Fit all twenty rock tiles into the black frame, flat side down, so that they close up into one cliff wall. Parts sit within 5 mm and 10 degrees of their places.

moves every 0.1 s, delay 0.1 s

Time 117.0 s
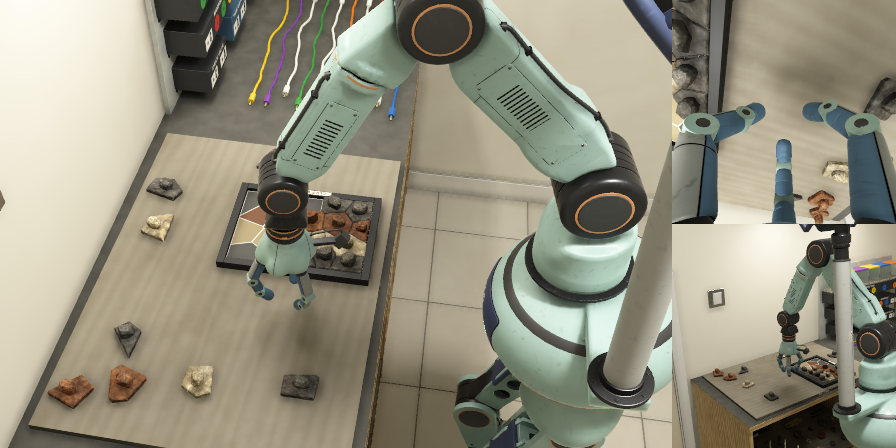C547 R482765455498600501467500406044t500470646i526515646m474515647e531630457

R512500440499490499500
R511500444499490499500
R509502454499492500500
R507503467499495500500
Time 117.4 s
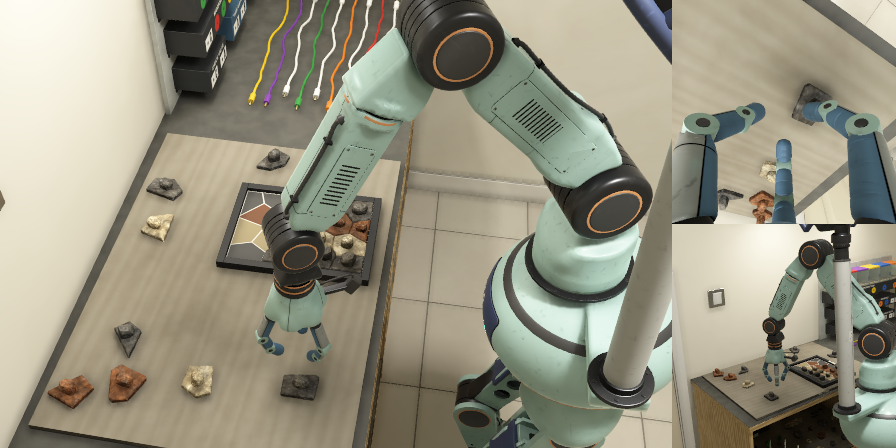C547 R487765429499600501481500402044t500470646i526515646m474515647e533629444

R504507482499497499500
R501511494
R500510499
R500506500
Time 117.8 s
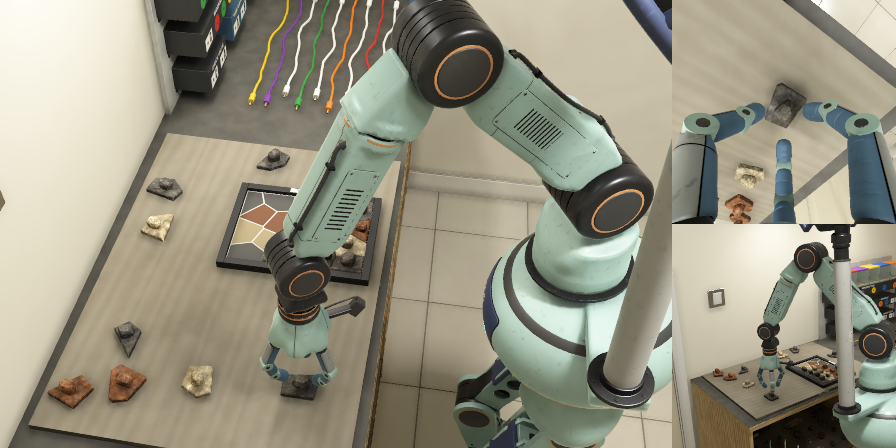C547 R489769422500600500485500401044t500470646i526515646m474515647e532632438

R500503500
hold
hold
hold
R499504500t500504500i496498500m504498500
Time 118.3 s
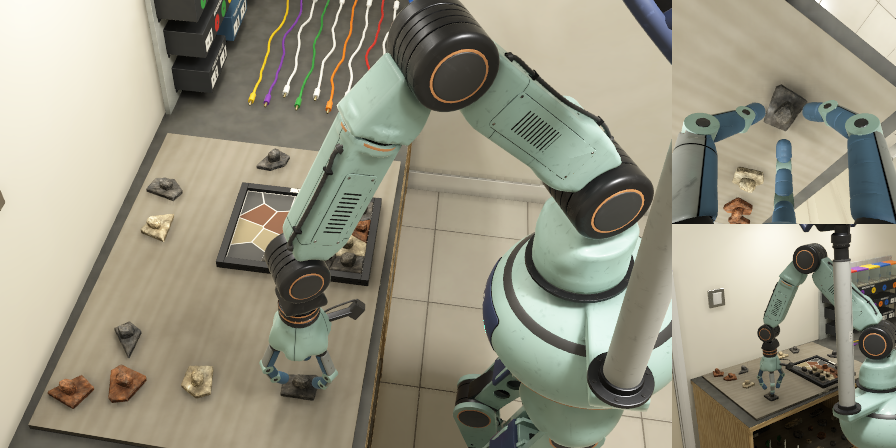C547 R489770422500600500485500401044t500470646i526515646m474515647e531633438

R499508500500500501500
R500513501t500504500m504497500
R500515500t500504500i496498500m505497500
R500512500t500504500i496498500
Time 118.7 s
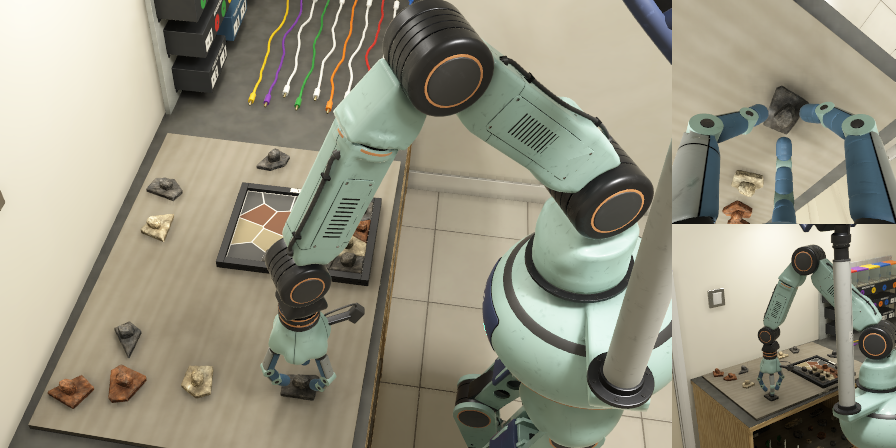C547 R488773422499600500485500401036t500474646i523513646m477513647e529635438

R500506500t500504500i496498500m505498500
R500502500t500504500i496498500m505497500
Rt500504500i496498500m505497500
Rt500504500i496498500m500500499
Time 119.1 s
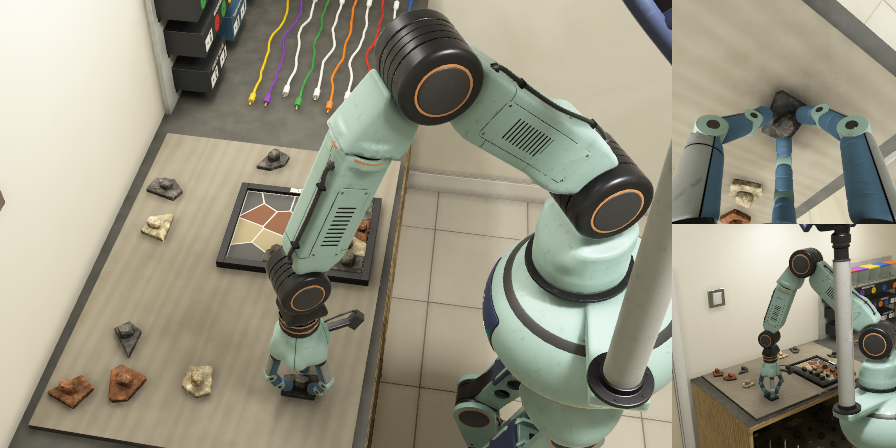C547 R488776422499600500485499401027t500478646i519511646m481511647e527637437

Rt500504500i501500500m500500499
Rt500504500
Rt500504500i501500500
Rt500500499i499499500m501499500
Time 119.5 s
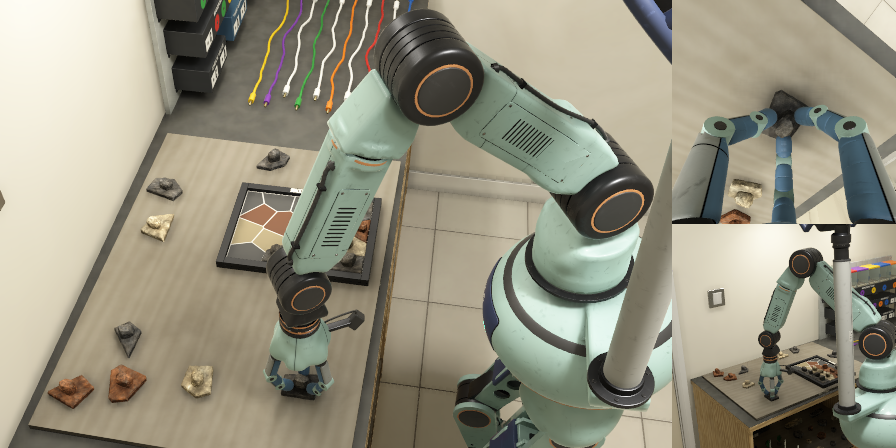C547 R488776422499600500485499401023t500484647i518511646m481511647e527637437

Rt500504498i492495497m508495497
Rt500509495i486491493m514492493
Rt500512494i484490491m517491491
R500499500
R500495500i486492492m514491492
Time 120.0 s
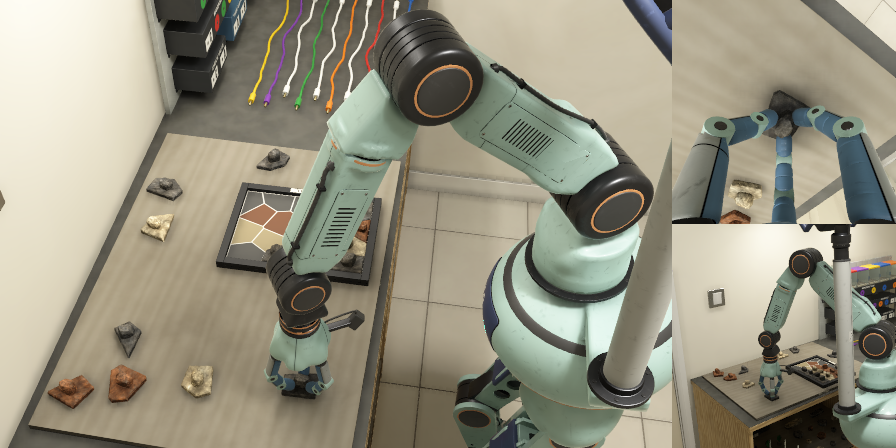C547 R488777422499600500485500401019t500484646i516509646m483510646e527637437

R500490500
R500479500
R500471501
R500473506500505500500
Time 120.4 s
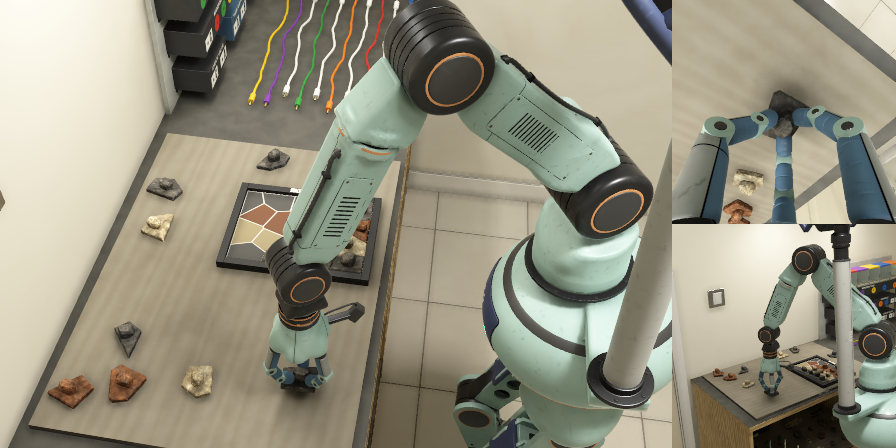C547 R488770422499600500485499401019t500484645i516509645m483510646e530634438

R500482513500512500500
R499491526500523500500
R499497538500534499500
R499500547500542499500
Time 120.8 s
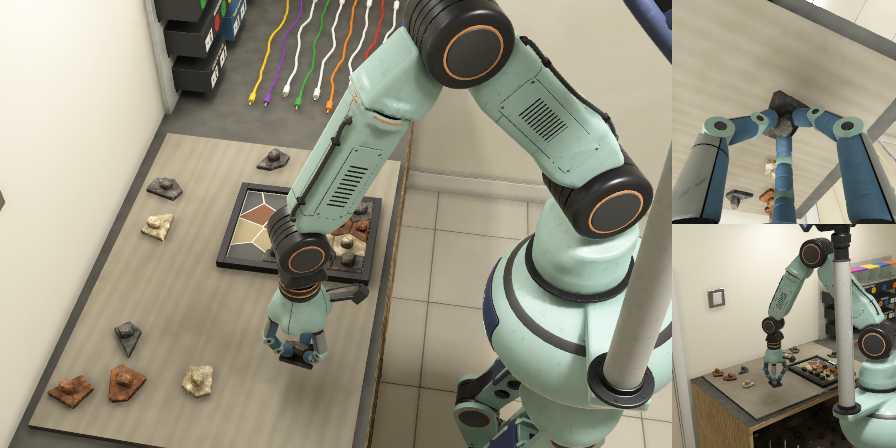C547 R488763430499600500461499408019t500484645i516509645m483510646e535628443

R499500551501546499500
R498500551501546500500
R498500552501547500500
R499500551501546500500
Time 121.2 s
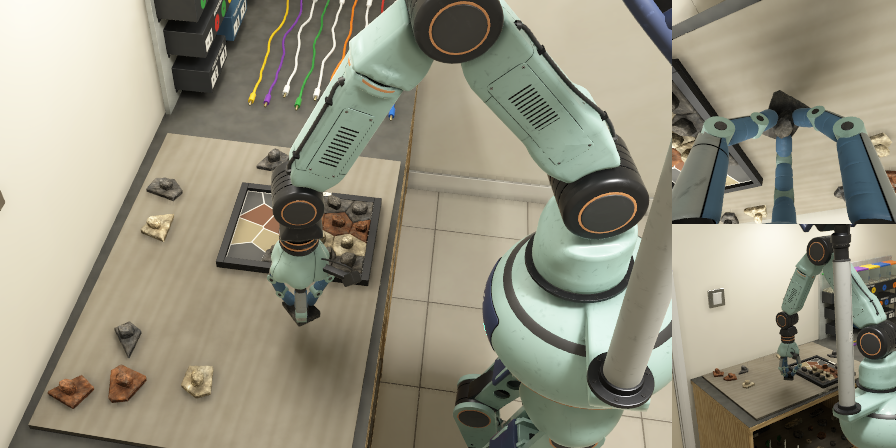C547 R488763453500600500411500454019t500484645i515509645m483510646e535627453

R499500552501547500500
R499500552501547500500
R499500552501547500500
R499500551501547500500
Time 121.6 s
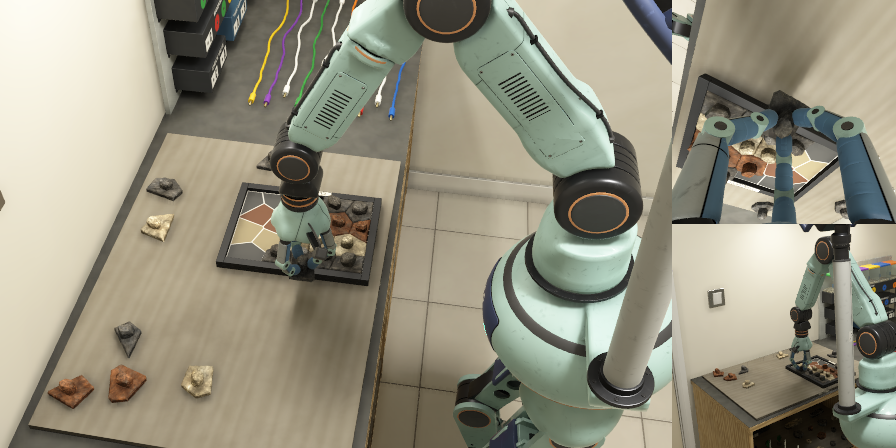C547 R488763476500600500403500524019t500484645i515509645m483510646e535628465

R498500550501546500500m513490493
R498499552501547499500
R498499552501547500500
R499500551501546500500
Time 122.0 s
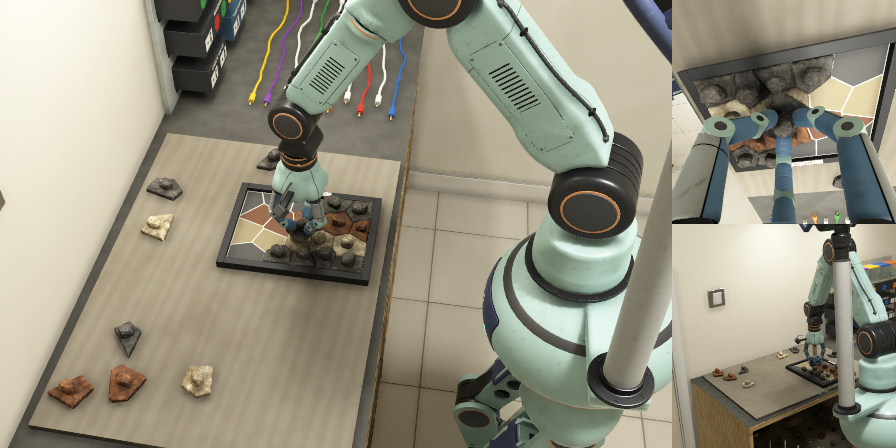C547 R487763498501600500441501581019t500484646i515509645m483509646e535630476

R499500549501546500500
R499500543501540500500
R499500534501531500500
R500503521501519500500
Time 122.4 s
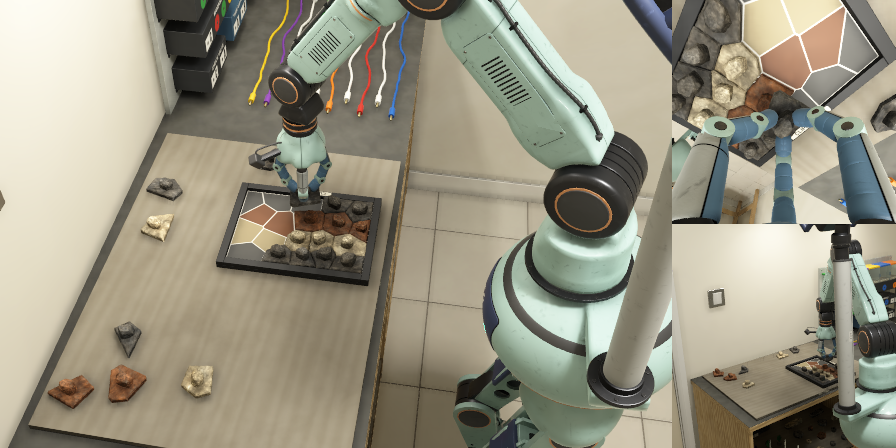C547 R487763518501600500501500600019t500484646i515509645m483509646e535634487

R500506509501509500500
R500511503
R500515500
R500513500
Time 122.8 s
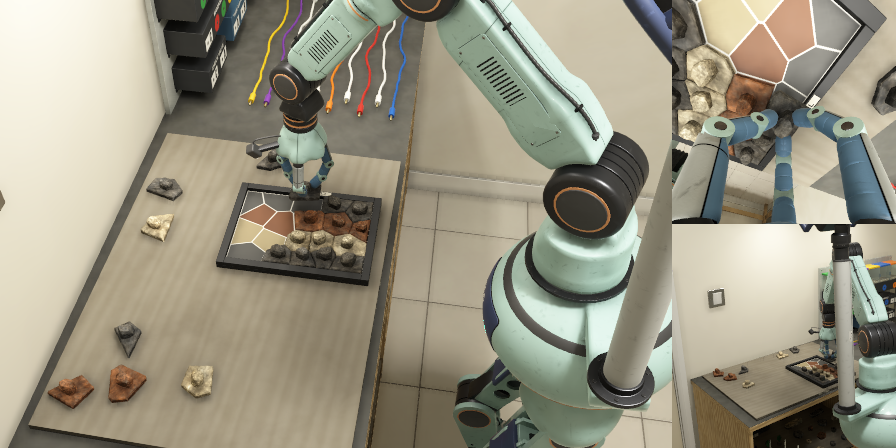C547 R487767522501600500514500599019t500484646i515509645m483509646e533637490

R500509500
hold
hold
hold
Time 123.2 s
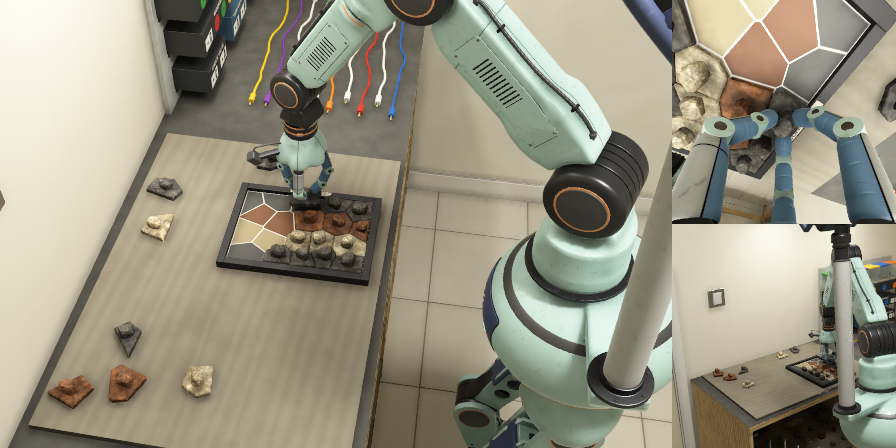C547 R487770522501600500514499599019t500484646i515509645m483509646e532640491

R499501500500501500500
R499503500501503501500
R499504500
R499505500
R500505500
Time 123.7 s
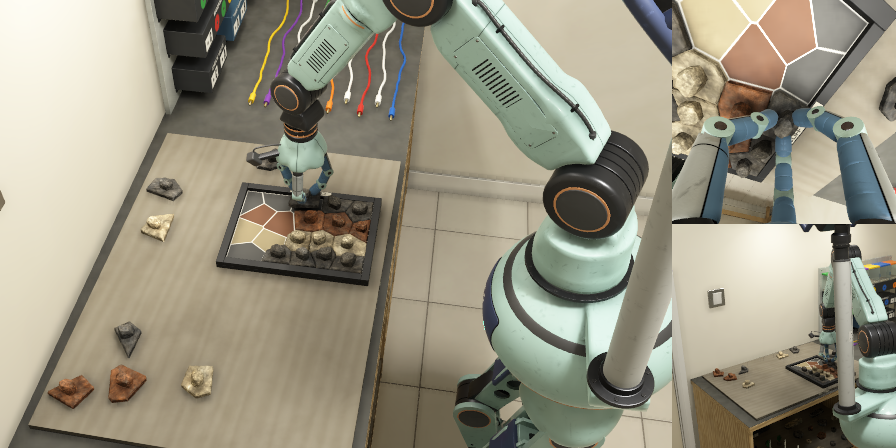C547 R487771522500600501516499599019t500484646i515509645m483509646e531640491

R500505500
R501504500i487492493m514490492
R503504500
R504503500
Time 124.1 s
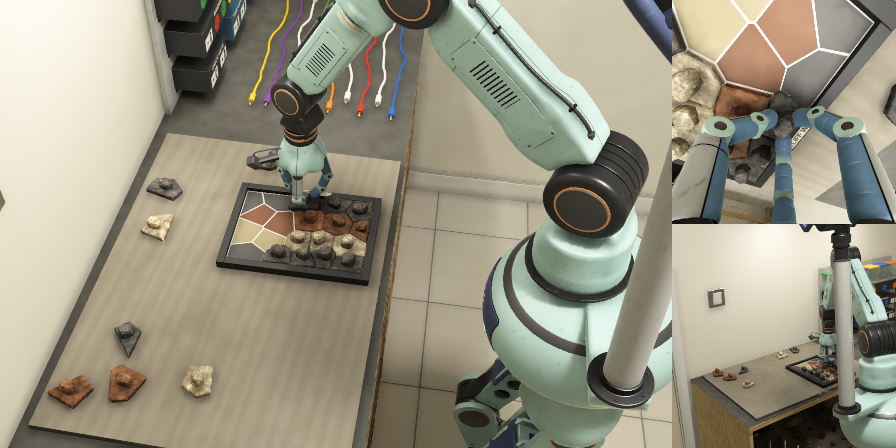C547 R487773522500600501516499599019t500484646i515509645m483509646e530642492

R502502500
hold
R500501500
hold
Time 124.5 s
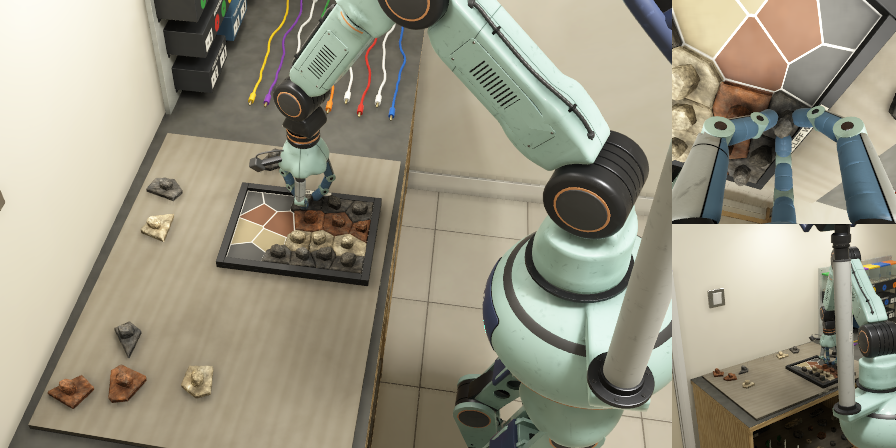C547 R488775522500600501516499599019t500484646i515509645m483509646e530642492

hold
R500500500
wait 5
Rt500506497i493496497m507494496
R500501500t500501500i499500500m501500500
Rt500498500i502501500m498501500
Rt500496500i504502500m496502500
R500497500t500490500i507504500m493504500
R500490500t500488500i509505500m492505500
R499481500t500492501i506503501m496503501
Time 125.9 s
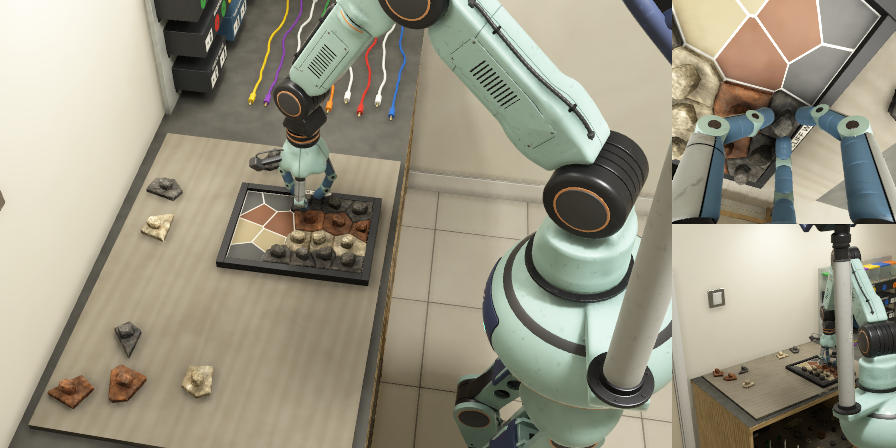C547 R488774522500600501516499599031t500478646i520512646m478512646e531642492

R496476500i503501501
R484481502501499502500
R470491505502497504500
R455498508502495505500
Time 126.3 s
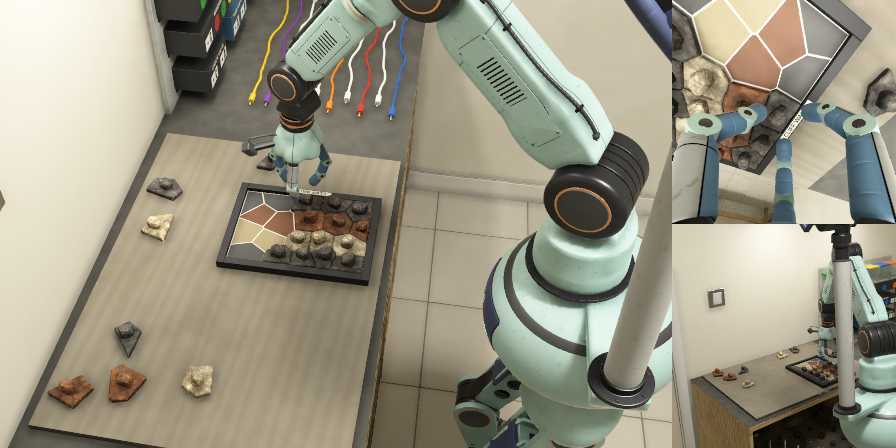C547 R483765523498600502515498599041t500472647i525514647m475514647e533637490

R443500511503494506500
R438501512504493507500
R436501512504493508500
R437500511504493509500
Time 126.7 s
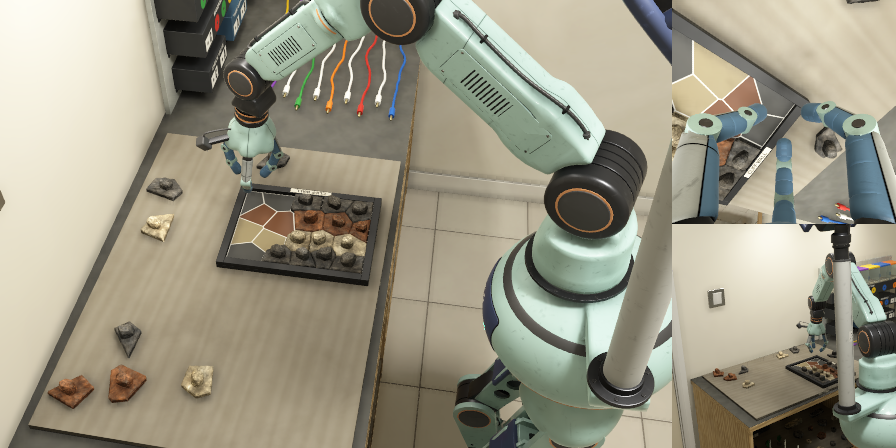C547 R458765528489599506506494600040t500472647i525514647m475514647e525647491

R435500512505493509500
R437501512505493508500
R437501511505494508500
R446501510504495507500
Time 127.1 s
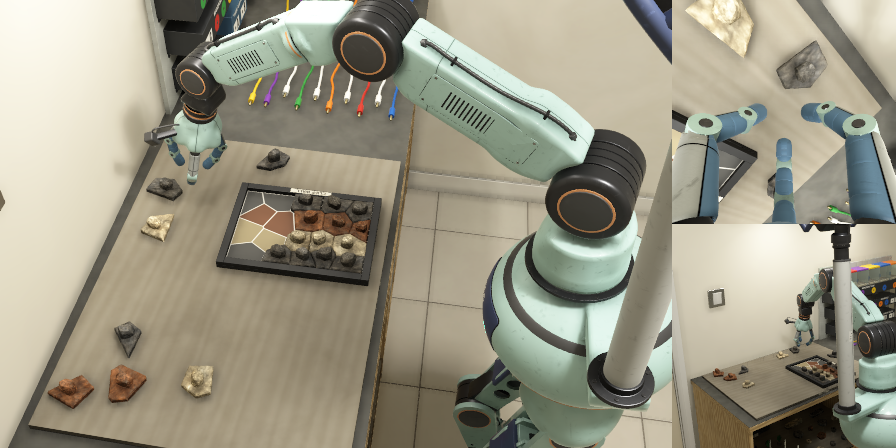C547 R430765533478597511497488599040t500472647i525514647m475514647e516663492

R458502508503495506500
R476505505502497504500
R489508502
R496507501
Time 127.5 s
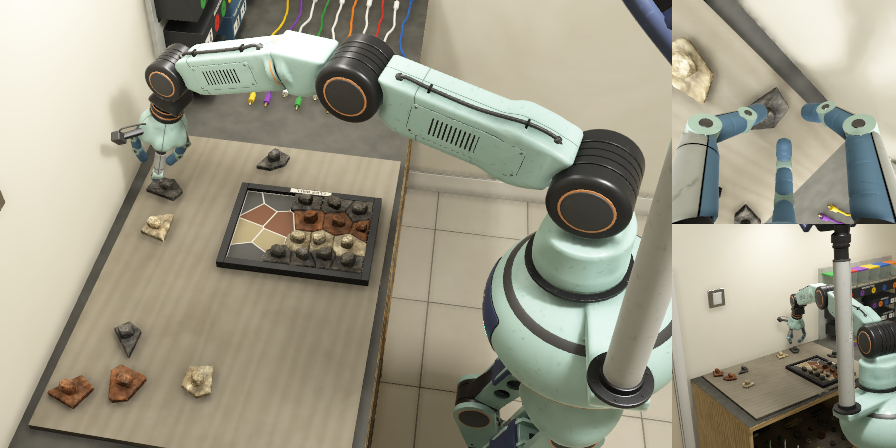C547 R415766536471595513493484599040t500472647i525514647m475514647e510683493

R499506500
R500503500
hold
hold
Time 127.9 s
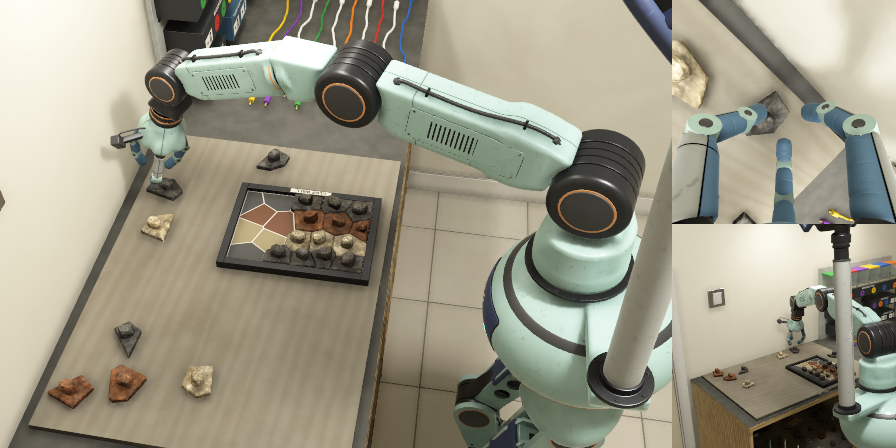C547 R415768536471595513493484598040t500472647i525514647m475514647e509685493

R497500501t500506500i495497500m506497500
R495501503501499500500t500503500i498499499m502499499
R494506503t500506498i492496497m508495497
R494510503t500505500i495497500m505497500
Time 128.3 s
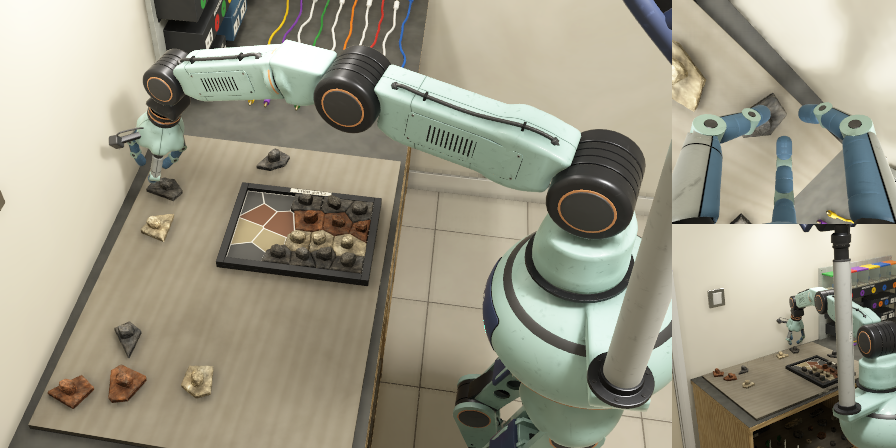C547 R414769537471595514492483598033t500476647i522513646m479513646e509688493

R496516502i497498501m503498501
R499516501i499499501m502499501
R501511500t500504500i497498500m503498500
R503505499499500499500t500504498i494496497m506496497
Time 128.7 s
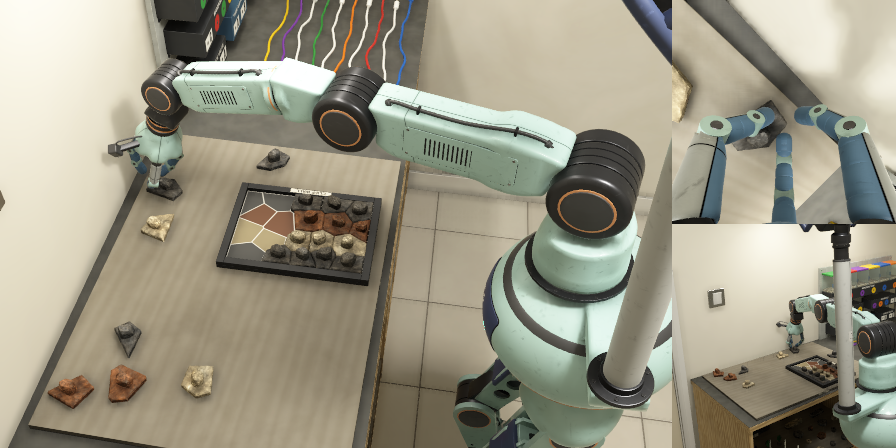C547 R412775537471595514492483598024t500480647i518510646m483510647e508698493

R508501496498500496500t500502500i497498500m502499500
R512501494497500494500t500503499i496498498m505497498
R516499493497500492500t500500501i501501501m499501501
R519501492496500490500t500502499i497499499m503498499
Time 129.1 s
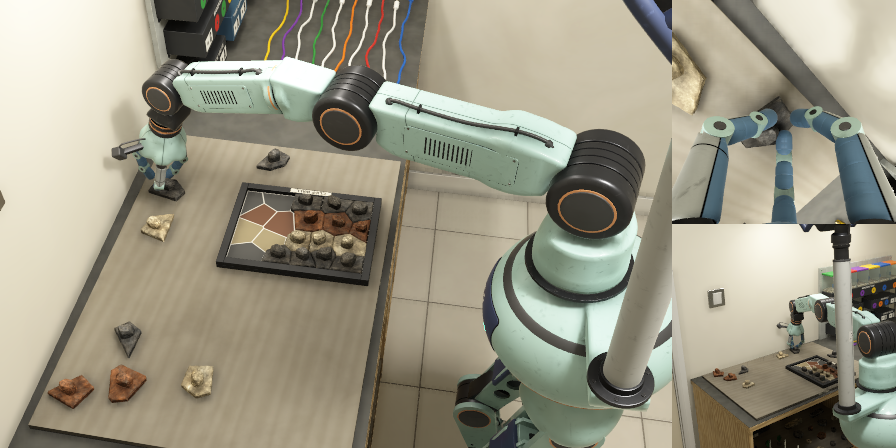C547 R416775535477597511491487599015t500484646i514508645m487508645e508697493

R518500492496500491500t500504498i495497498m505497498
R517500493496500492500i495497498m504497498
R512500495497500494500t500502499i497498499
R506500497i500500501m500499500
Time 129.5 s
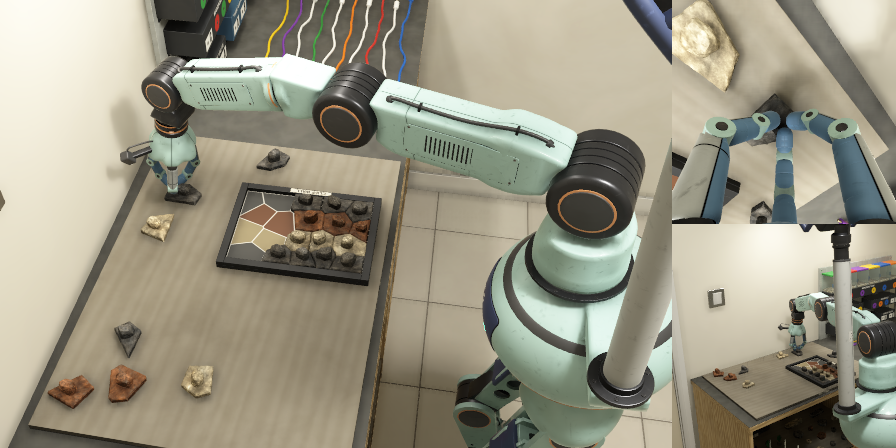C547 R424776532489599505490494599007t500487644i510506644m491506644e508696493

R503500498499500498500t500499501i502501501m499500501
R501500499500500499500
R500501500i501500500
hold
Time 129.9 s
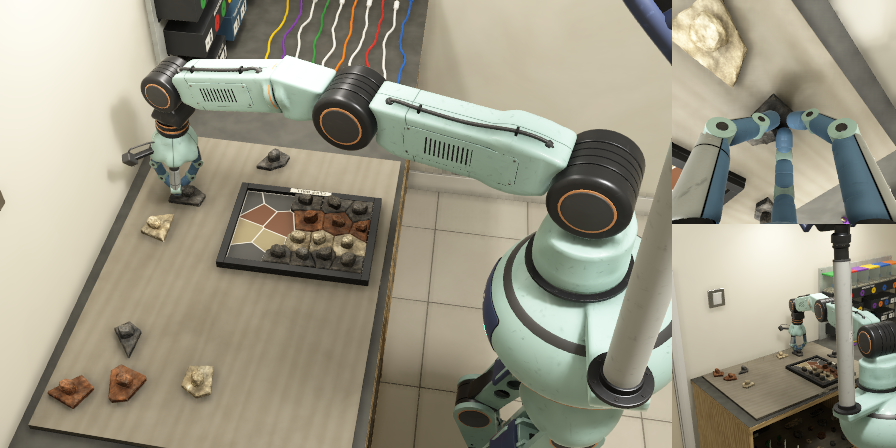C547 R425776531491600504490495599009t500486645i511506645m490506645e508697493

R500499500t500491502i509505502m491505502
R500497500t500484502i515509502m484509502
R500493500t500485501
R500488500500499500500
R501485500500497499500
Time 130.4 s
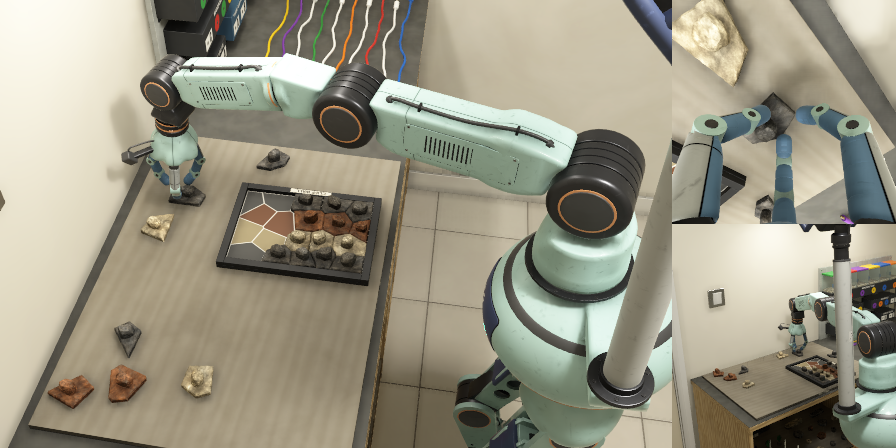C547 R425774531491600504490495599035t500473647i522513646m478513647e508695493

R504488499500490498500
R507494497499482496500
R509498496499476495500
R510501496499475495500
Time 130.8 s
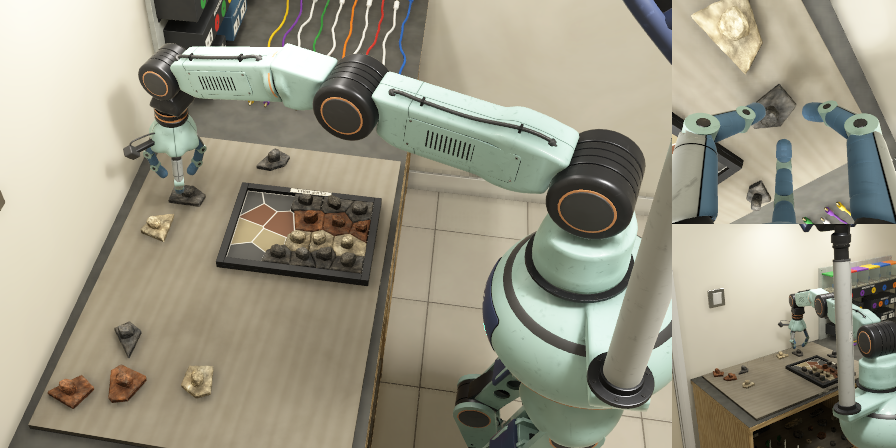C547 R427769531494600503474496597044t500470646i526515647m474515647e509692493

R507499497499482497500
R504500499499490498500
hold
hold
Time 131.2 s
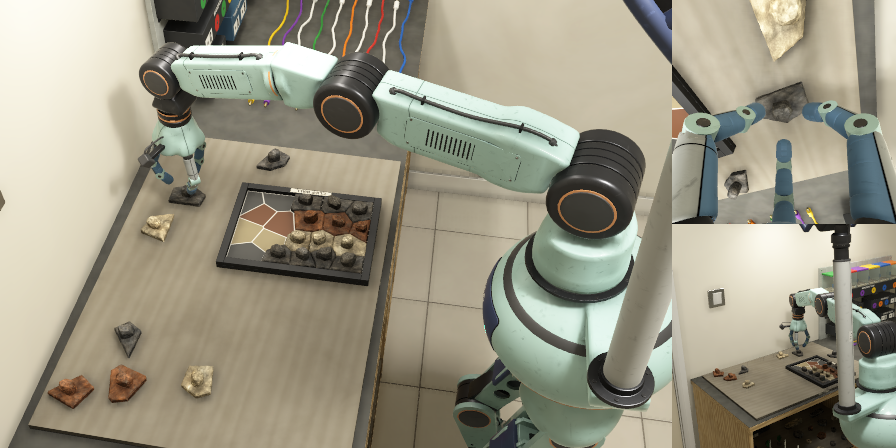C547 R430769530498600501449498586044t500470646i526515647m474515647e509692493

hold
R501504499t500505500i496498500m505497500
R501509498
R500514498i496498500
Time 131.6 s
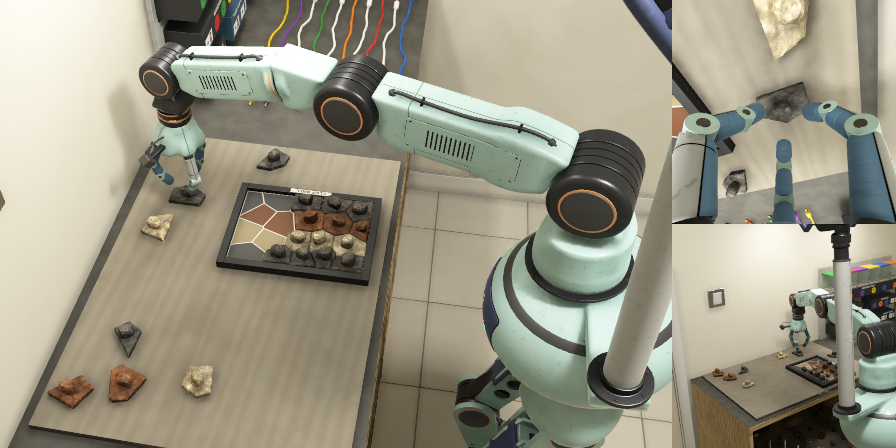C547 R430770530499600501449499586042t500471646i525515647m474515647e509692493

R499517499t500505500i496497500m505497500
R500512500t500504500i496497500m505497500
R500507500t500504500i496498500m505497500
Rt500505500i495498500m505497500
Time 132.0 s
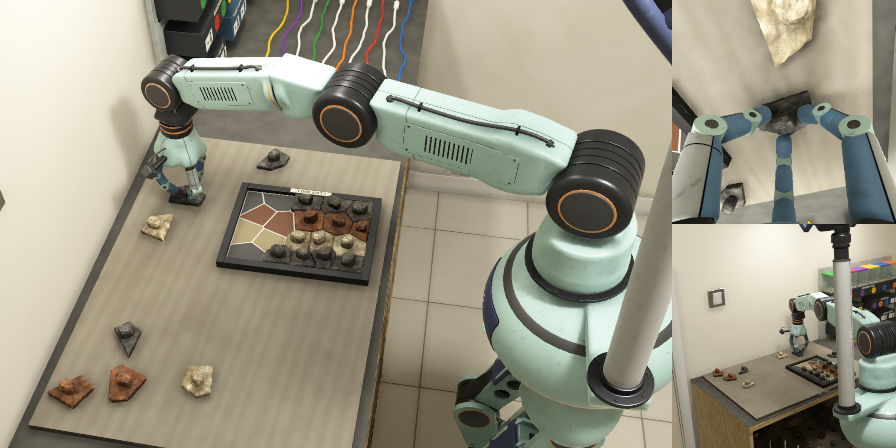C547 R430776529499600500449499586030t500477646i521512647m480511647e508696493

Ri495498500m505497500
Rt500505500i496497500m505497500
Rt500499500i496497500m501500500
Rt500504498i496498498m505497497
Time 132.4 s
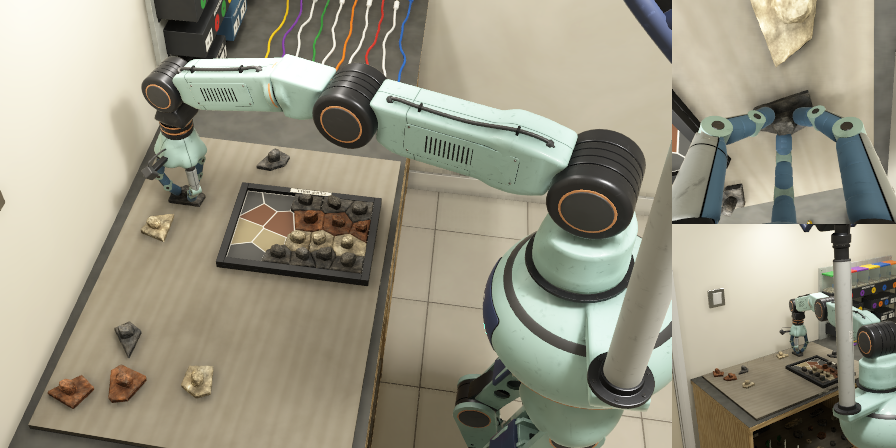C547 R430776529499600501449499586021t500481647i516509647m484509648e508696493

Rt500509496i490494495m511494494
Rt500514494i485491491m517490490
Rt500514494i484491491m517490491
Rt500513494m517490491
Rm516490491
R500500500
R500497500
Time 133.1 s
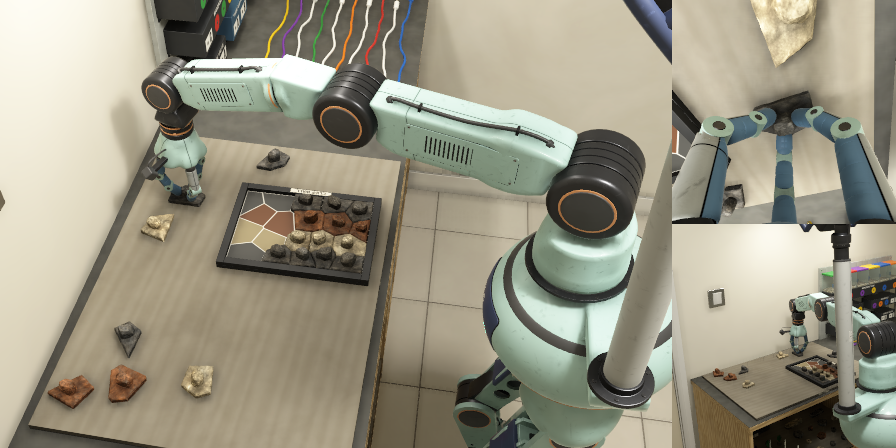C547 R430776529499600501449499586018t500482646i515509646m486509646e508696493

R500491500
R500479500
R501471499
R504473496
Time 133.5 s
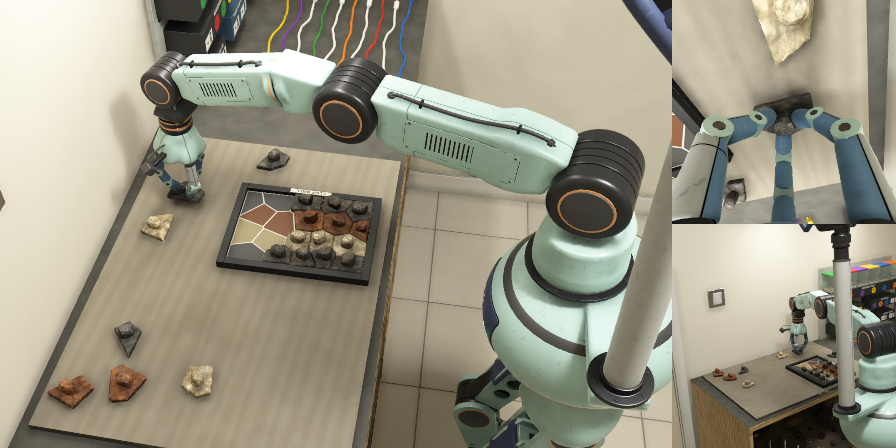C547 R430772529499600501449499586018t500482646i514509646m485508646e509692493

R509480490
R518489480
R527496470
R535499462i486490491
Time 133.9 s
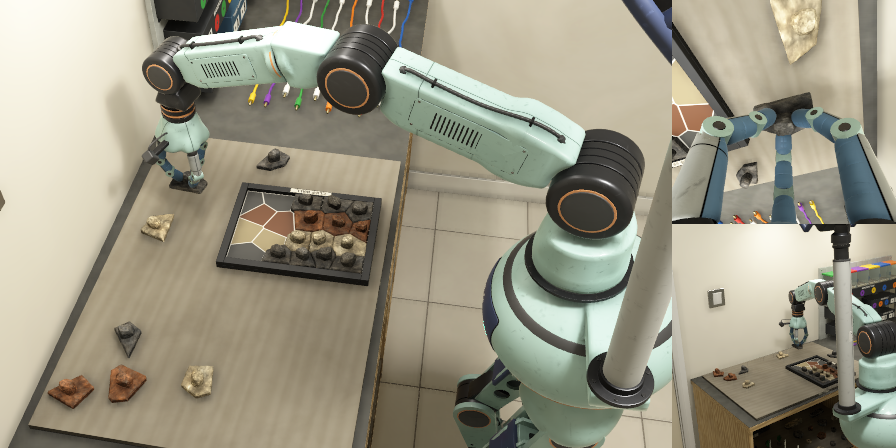C547 R434764524498600501449499586018t500482646i514509646m485508646e511674490

R539500457499499499500
R541500455
R540500456
R536500462500500499500
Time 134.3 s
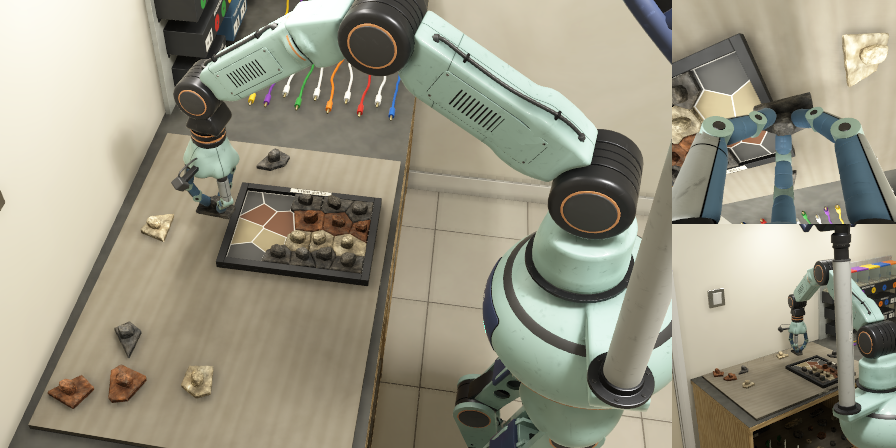C547 R449763507498600500448499585018t500482646i514509646m485508646e518651481

R528501471
R517503482
R507506492
R502512497
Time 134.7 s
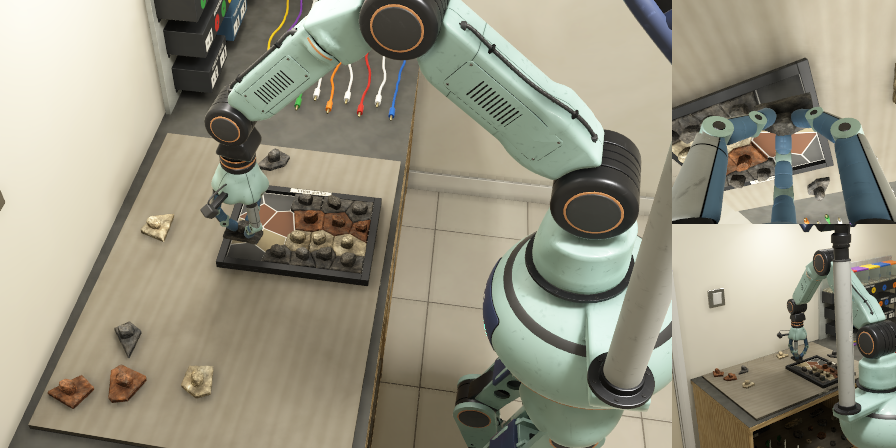C547 R461764494498600501448498585018t500482646i514509646m485508646e523641475

R501516499
R500513500
R500508501i487489491
R500503500
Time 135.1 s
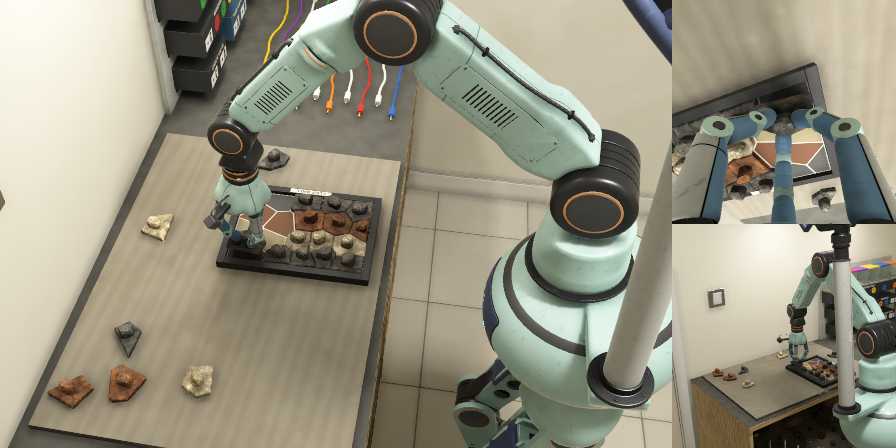C547 R462769493499600500448499585018t500482646i514509646m485508646e521644475

R500501500
hold
hold
R500500500500499500500
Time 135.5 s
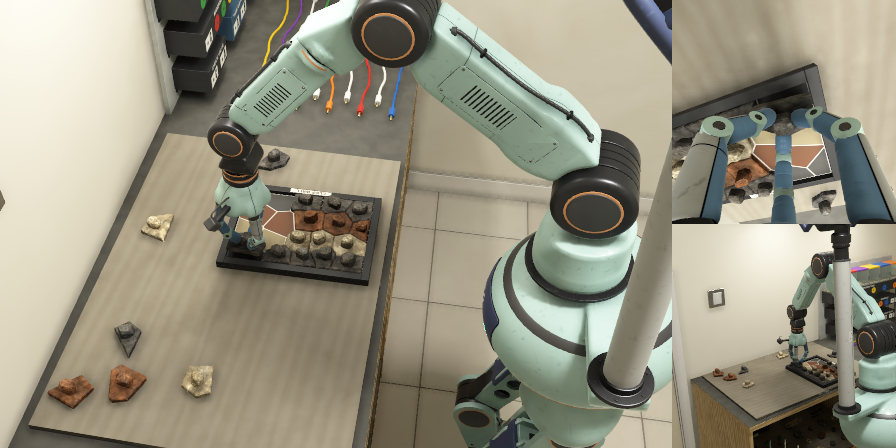C547 R462770493499600500448499585018t500482646i514509646m485508646e521645475

R500501500501497499500
R499503500502494497500
R499504500
R499505500
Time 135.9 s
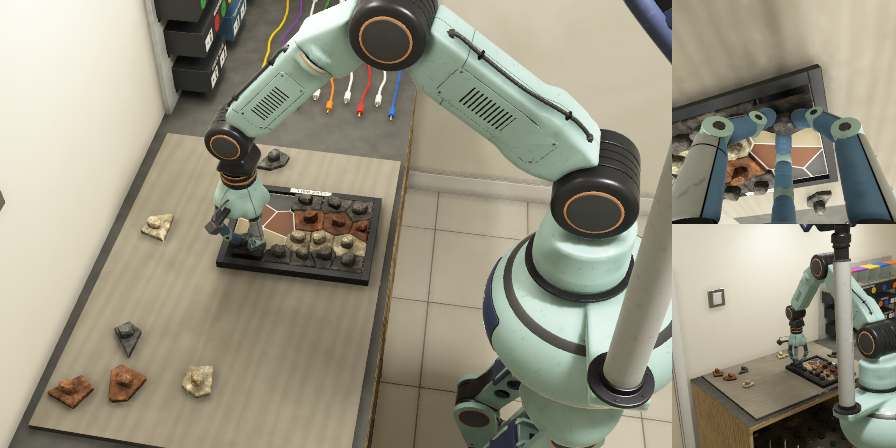C547 R462771493501600502443499582018t500482646i514509646m485508646e520646475

R500505500
R500505499
R500504498
R500504497500499500500
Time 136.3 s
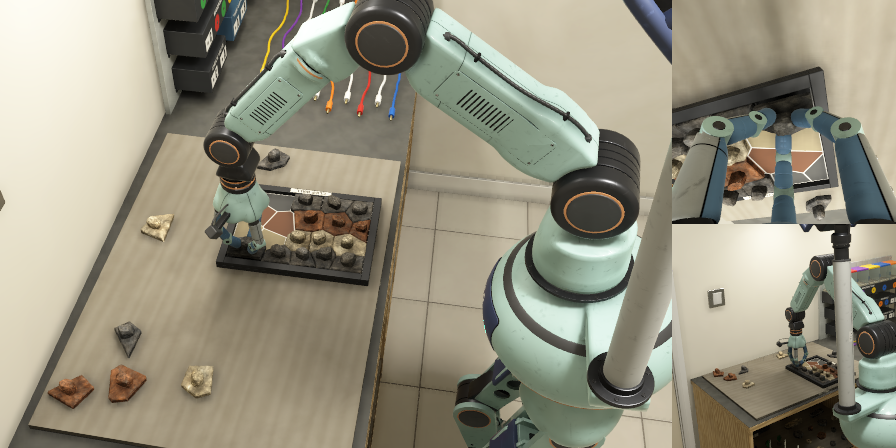C547 R462773493501600502443499582018t500482646i514509646m485508646e519647475

R500503498
R500502499
hold
hold
R500501500t500507497i493494496m509495496
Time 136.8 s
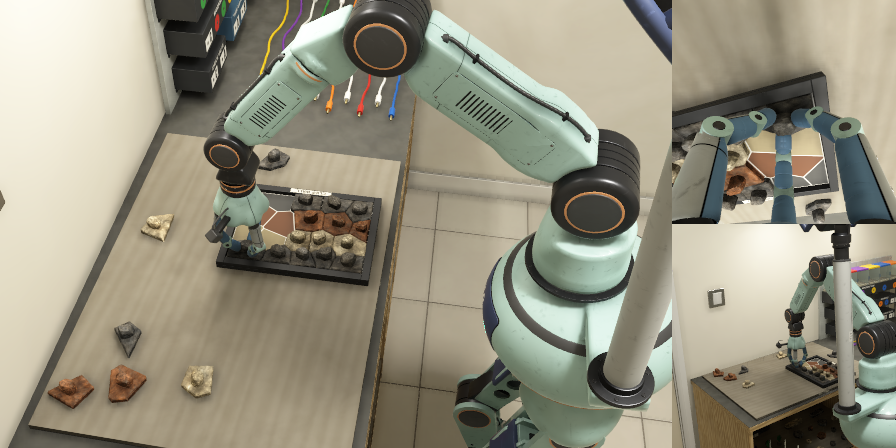C547 R462774492501600502442499582018t500482646i514509646m485508646e518648475

R500502500t500501500i499499500m501499500
Rt500498500i502501500m498501500
R501501500t500496500i503502500m497502500
R501498500t500490500i508504500m491505500
R500492500t500486500i512506500m488507499
R499482499t500491500m491505500
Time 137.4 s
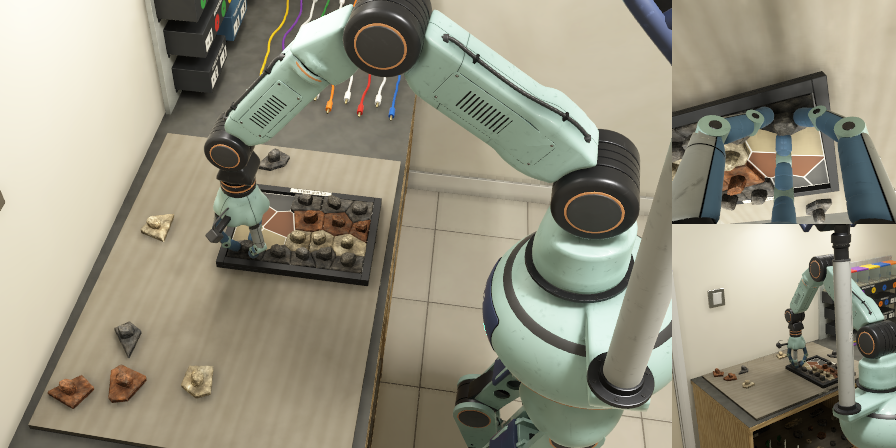C547 R462774492502600502442499582026t500478646i518511646m482510647e518648475

R499476496t500497500i505503500m496503500
R497481486
R494490473500499500500
R491497457500498500500
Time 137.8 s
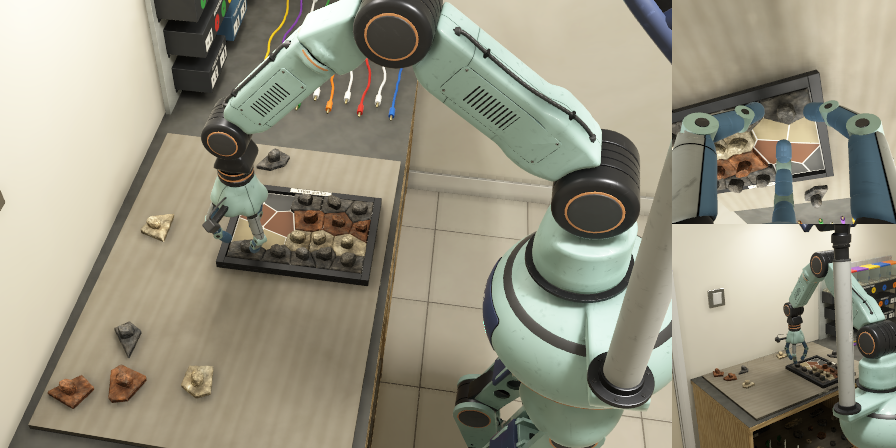C547 R461766489501600502442499582045t500469647i526516646m474515647e521643472

R489499446500498500500
R488500440499498501500
R487500437499497501500
R487500439499497500500
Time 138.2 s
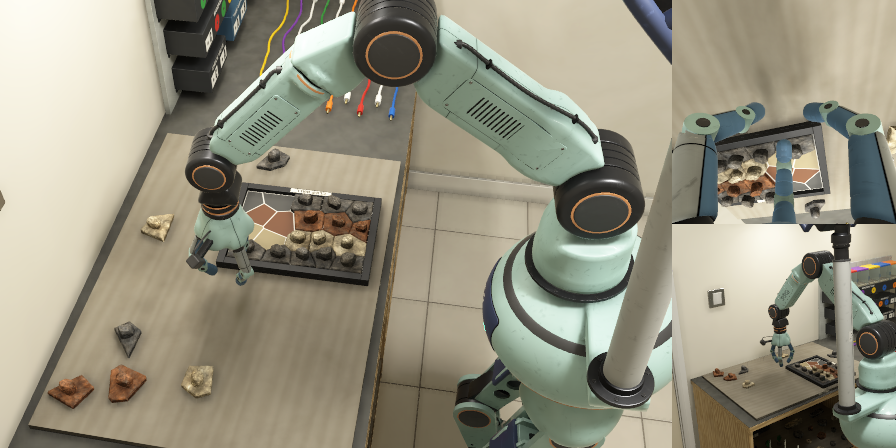C547 R456765467501600502440499580044t500470647i526516646m474515647e520643461

R487500439499498500500
R487501439499498501500
R488501441499497501500
R490501452
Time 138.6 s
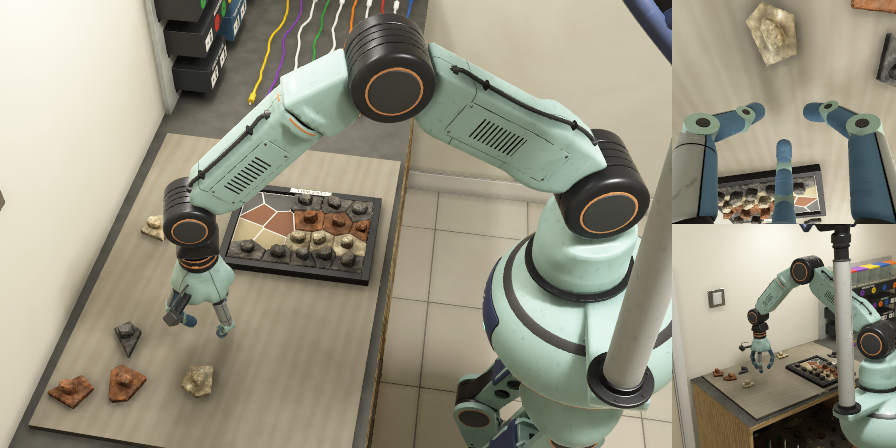C547 R450765440500600501437499578044t500470647i526516646m474515647e517647448

R493503465499499501500
R496507482
R499511493499499500500
R500510498
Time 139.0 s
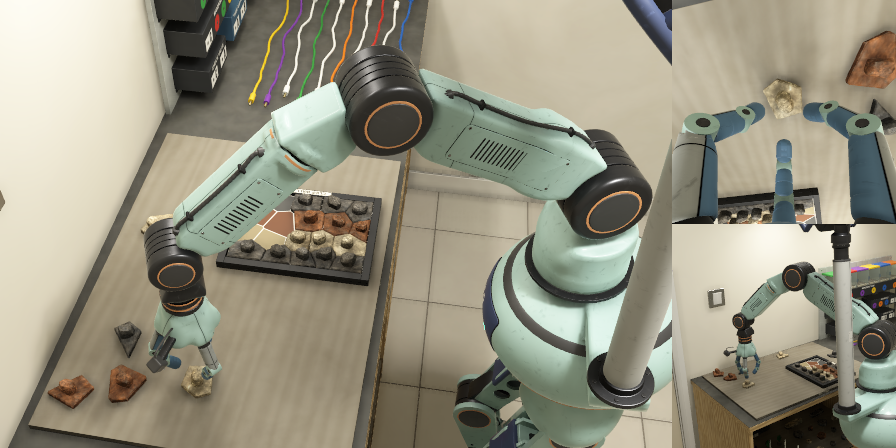C547 R447767424499600501435499576044t500470647i526516646m474515647e515651440

R500507500
hold
hold
hold
